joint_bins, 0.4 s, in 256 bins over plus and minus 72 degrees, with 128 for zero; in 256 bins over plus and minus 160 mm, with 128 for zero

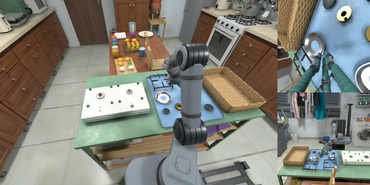R joints 33 -29 29 109 -66 51 -51, 580 -280 54, 13 -56 -82, -94 20 -29, 16. Torso joints 654. Base. Head -10 47. Camera 19 155 668, 67 -12 -73, -17 -98 0

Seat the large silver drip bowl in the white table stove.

129 129 131 126 127 126 129 32 128 128 128 128 128 128
